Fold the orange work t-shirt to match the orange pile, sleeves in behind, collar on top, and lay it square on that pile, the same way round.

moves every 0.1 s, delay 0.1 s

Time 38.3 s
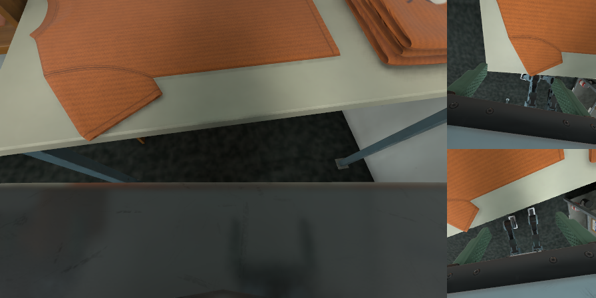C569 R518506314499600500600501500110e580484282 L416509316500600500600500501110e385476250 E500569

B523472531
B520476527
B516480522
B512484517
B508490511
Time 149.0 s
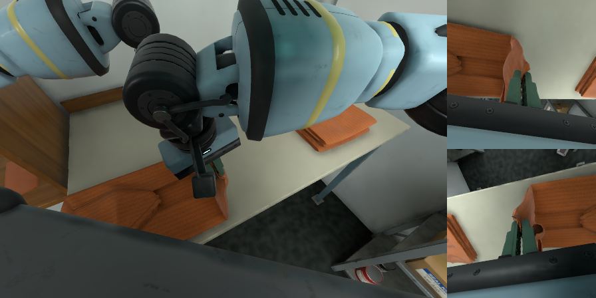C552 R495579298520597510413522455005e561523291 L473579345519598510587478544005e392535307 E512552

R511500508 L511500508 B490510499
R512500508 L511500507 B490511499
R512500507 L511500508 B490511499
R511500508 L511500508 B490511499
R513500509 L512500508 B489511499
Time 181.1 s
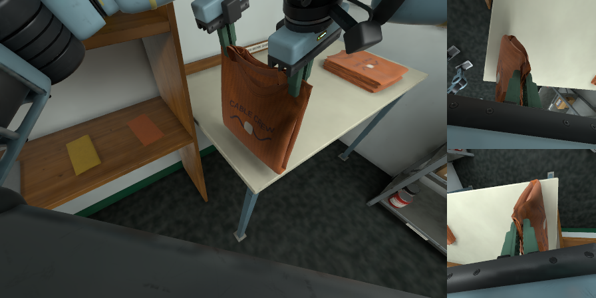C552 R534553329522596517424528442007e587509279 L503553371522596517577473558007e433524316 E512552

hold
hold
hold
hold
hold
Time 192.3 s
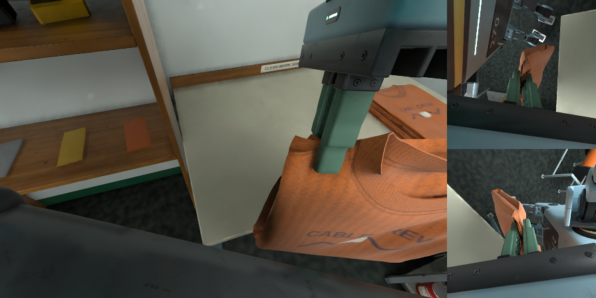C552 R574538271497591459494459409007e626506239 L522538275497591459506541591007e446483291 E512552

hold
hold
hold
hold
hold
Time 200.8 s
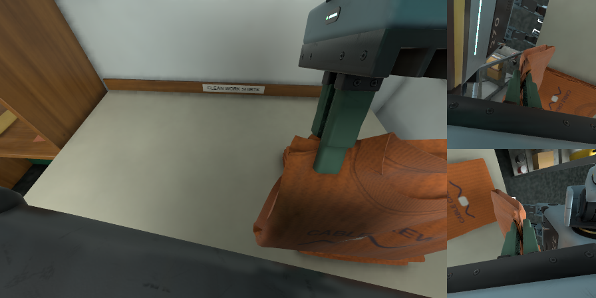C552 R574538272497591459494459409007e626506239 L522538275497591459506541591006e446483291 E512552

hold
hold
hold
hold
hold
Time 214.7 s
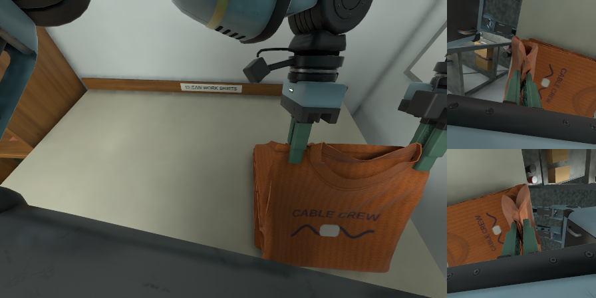C552 R581566294498590457494457410007e624517252 L529567297498590457506543590006e456501304 E512552

R502516522e490505517 L501516523499500501500
R501516522500500500500e490505516 L501516522
R501516522499500501500e489505516 L502517521
R501517521 L502518521499500500500
R502517520 L501518521
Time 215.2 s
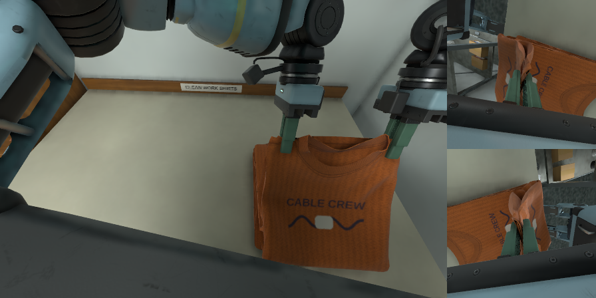C552 R582575306497589455494455411007e619520261 L530575309497589455506545589006e460510307 E512552

R501517519499500500500 L501516520499500500500e505523508
R501517518 L501516517
R501515516 L501516516
R501512514500499500500 L501513514500500500500
R501511511 L501512511499500500500
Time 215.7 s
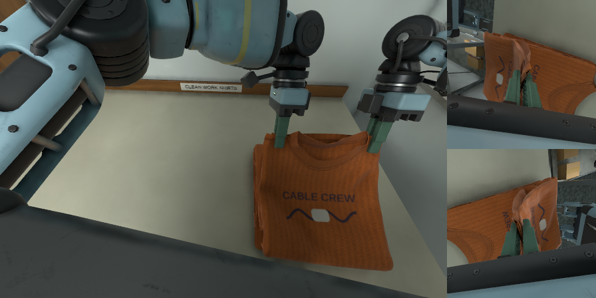C552 R582583315496589454494454412007e613525269 L530583319497589454506546588006e463520309 E512552

R500507506 L501507506
R500502502500500500500 L500502502
hold
hold
hold
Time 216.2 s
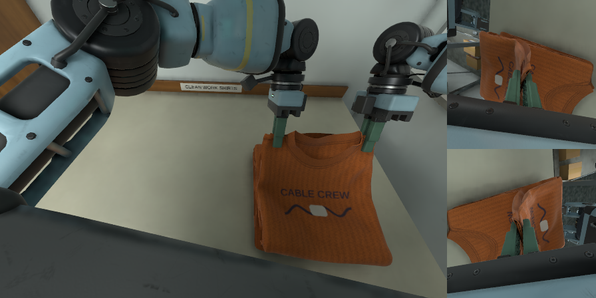C552 R582585317497588453494453412007e611527272 L530586321497588453506547588006e465524310 E512552

hold
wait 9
R499500498 L499500498 B502500500
R498500496 L498500496 B504499500
R497500495 L498500495 B506499500
R497500492 L498500492 B509499500
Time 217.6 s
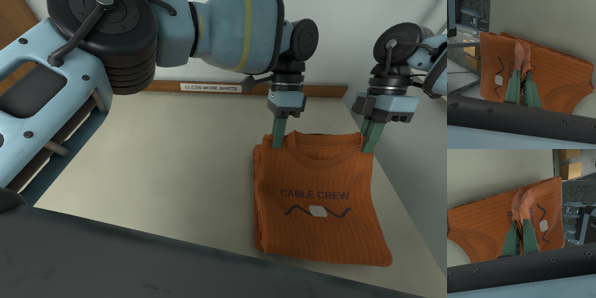C552 R582585317497588453494453412007e611527272 L530585320497588453506547588006e465524311 E512552

R496500490 L497500490 B511498500
R495500489 L495500489 B512498500
R496500488 L495500488 B513498500
R495499486e505495494 L495499486 B514498500
R494500486 L495499486 B515497500
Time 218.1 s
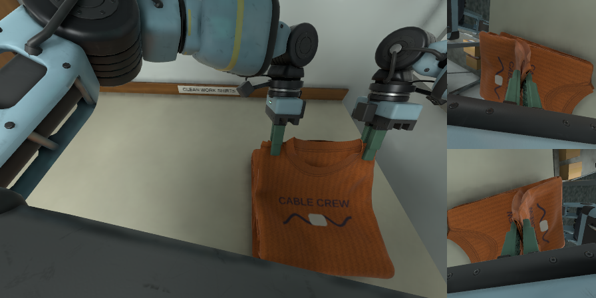C552 R580585311497588453494453412007e614526268 L528586314497588453506547588006e460521311 E512552

R495500486 L494500486 B515497499
R495501486 L494501486 B515498499
R495500486 L495499486 B515498500
R494499487 L495499487 B514498500
R495499488 L495500489e495493500 B513498500
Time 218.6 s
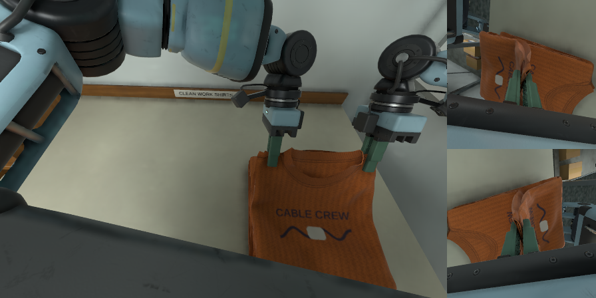C552 R577586304497588453494453412007e618525264 L525586307497588453506547588006e455518312 E512552

R497500489 L496500489e496494500 B511498500
R497500491 L497499491e496496500 B509498500
R497501493 L497500493e497498501 B507499500
R498499495 L498500495e498498500 B505499500
L498500497e499499500 B503500500
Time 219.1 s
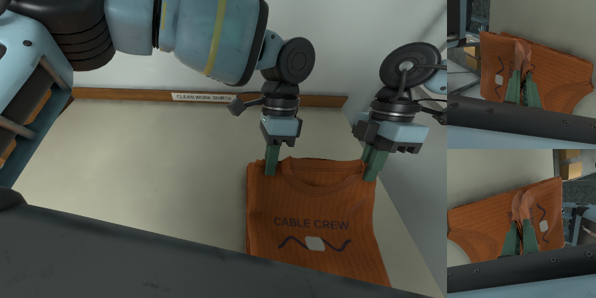C552 R575587299497588453494453412007e620525262 L523587302497588453506547588006e452516312 E512552

R500500499 Le500499499
hold
hold
hold
hold
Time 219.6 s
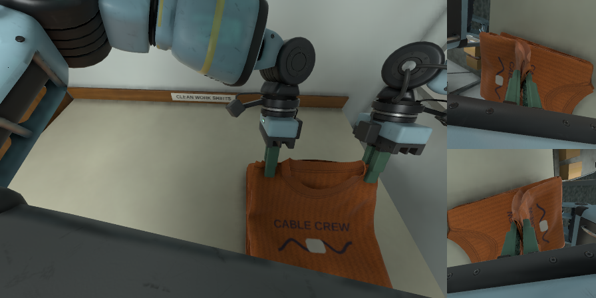C552 R575586298497588453494453412007e620524262 L523586301497588453506547588006e452515311 E512552

hold
hold
hold
R500505504499500500500 L500505505499500500500
R501510509498500500500 L501510510498500500500
R501515513497500500500 L501515513497500500500
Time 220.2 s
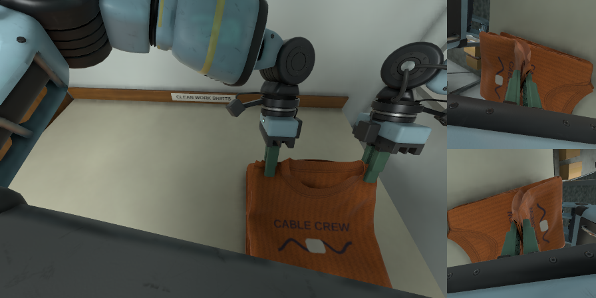C552 R575587299497588453494453412007e620525263 L523587302497588453506547588006e452516312 E512552

R501516514497500500500 L501516514497500501500
R501518515496500500500 L501519515497500501500
R501519515496500500500 L501520515496500500500
R501521514496500501500 L501521515496499500500
R501521514496500501500 L501521515496499500500
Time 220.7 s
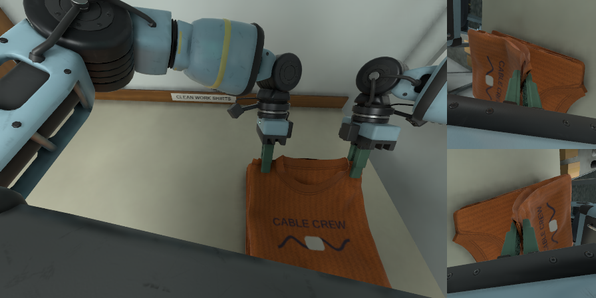C552 R575596306497585447494447415007e614531270 L523596310496585447506553585006e456526314 E512552

R501521513497500500500 L501521513496500500500
R501520512497500500500 L500520512496500500500e508527501
R500519510497500500500 L500518511497500501500e508525499
R500518509497499500500 L501518509497500501500
R501515507497499500500 L501515507497500500500
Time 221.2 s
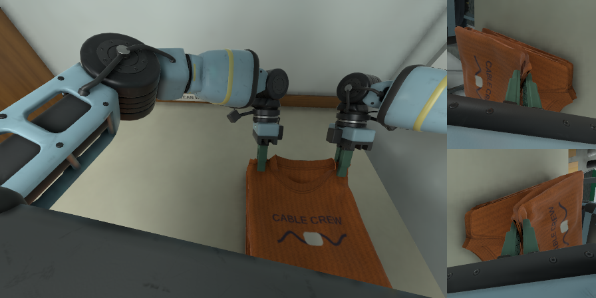C552 R576606312496581442494442419007e606539277 L523606316496581442505559581006e460540314 E512552

R501512505 L500513505498500500500
R500506503499500500500 L500507503
R500502501
hold
hold
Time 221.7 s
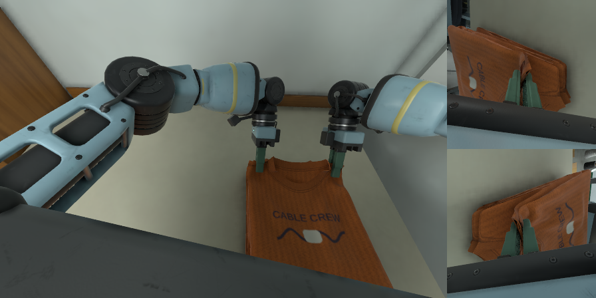C552 R576612315496579439494438421007e602544280 L524612319496579439505561579007e464546313 E512552

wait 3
E488508
E463526
E436545
E423554
E434547
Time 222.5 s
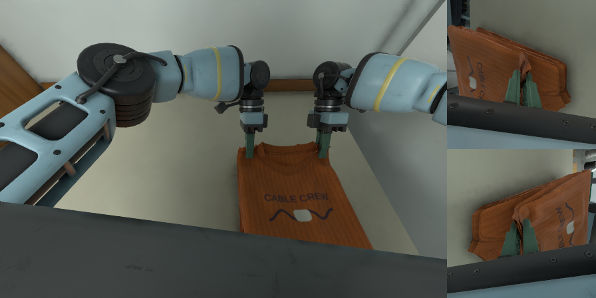C556 R565611325504579439504439421007e596542294 L513611323503579439496561579007e454544310 E505557

hold
hold
hold
hold
hold
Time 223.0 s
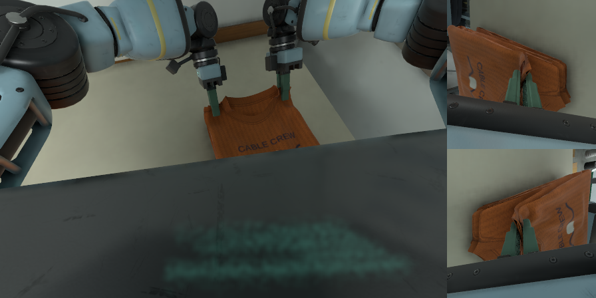C566 R543608341517579441522439424007e580540317 L492608326517579441478561576007e438542300 E492566

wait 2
R499502502 L500502502
R498503504 L499503504
R498504506 L498504505
R498505506 L498505506
R498506506 L498506506
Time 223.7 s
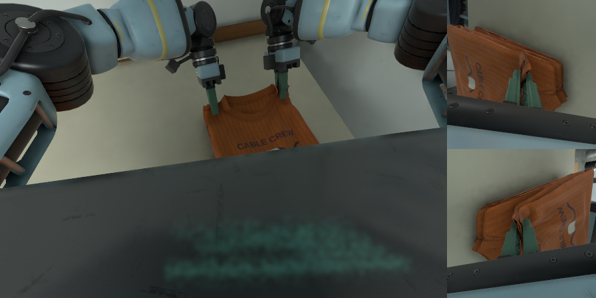C566 R542609342517579441522439424007e578541317 L492609328517579441478561576007e439543300 E491566

R498505506 L498506507
R498504506 L498504506
R499504505500500500506 L499504505500500500506
R500502503
R500500501500500500505 L500500500500500500506
